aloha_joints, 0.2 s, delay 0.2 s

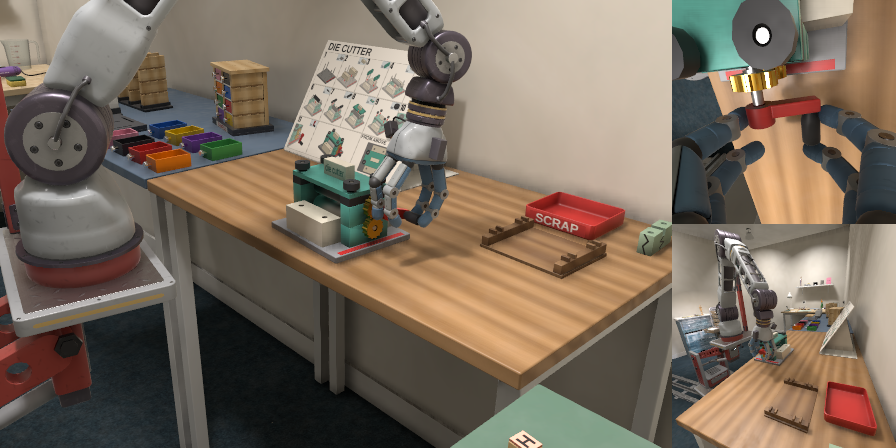R joints 17 33 106 -4 53 -16, 756 -158 898, -21 0 -98, 98 3 -21, 59, tips 18 -36 147, 18 39 147, -18 26 146, -18 -28 146. Torso joints 383. Base. Camera 182 -938 1279, 46 80 -38, 87 -50 0
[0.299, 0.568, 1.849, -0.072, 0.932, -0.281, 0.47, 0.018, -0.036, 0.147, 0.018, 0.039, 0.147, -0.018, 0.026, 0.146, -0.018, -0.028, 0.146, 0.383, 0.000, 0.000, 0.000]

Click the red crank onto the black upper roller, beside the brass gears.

[0.283, 0.561, 1.863, -0.068, 0.925, -0.268, 0.35, 0.018, -0.031, 0.147, 0.018, 0.032, 0.146, -0.018, 0.029, 0.147, -0.018, -0.032, 0.146, 0.383, 0.000, 0.000, 0.000]
